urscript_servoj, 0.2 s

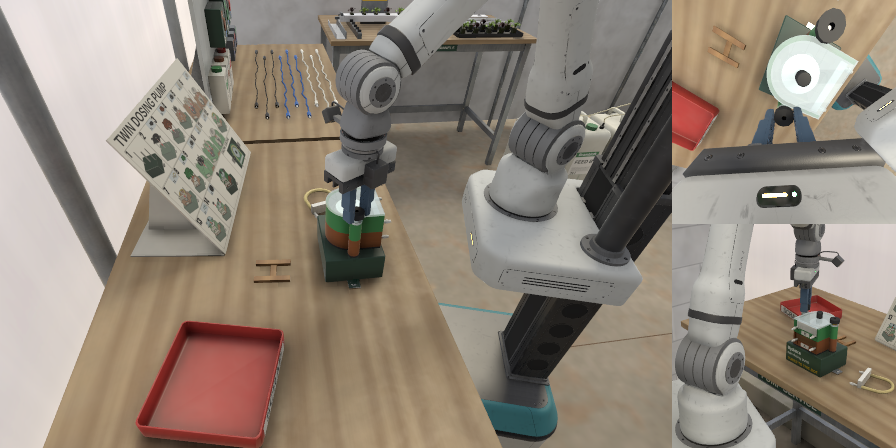R joints -37 15 112 -1 53 80, 424 275 163, 0 -1 -100, -67 -74 1, 27. Torso joints 484. Base. Camera 388 801 575, 10 -76 -64, -99 -16 3
servoj([-0.6499, 0.2619, 1.9629, -0.0097, 0.9207, 1.3908])
rq_move(193)
set_torso([0.484])
set_base([0.000, 0.000, 0.0000])

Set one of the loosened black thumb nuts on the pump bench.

servoj([-0.6503, 0.2594, 1.9637, -0.0109, 0.9198, 1.0886])
rq_move(215)
